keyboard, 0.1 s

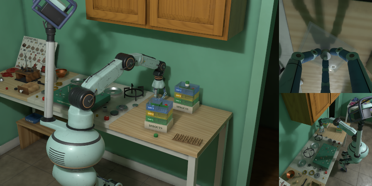R 138 1089 2353, 0 100 0, 54 0 -84, 26, tips 0 -21 147, 19 11 147, -17 10 147. Base. Camera 1116, 0 41 91, 100 0 0

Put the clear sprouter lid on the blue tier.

> x15 thumb 0 3 0 index 2 1 0
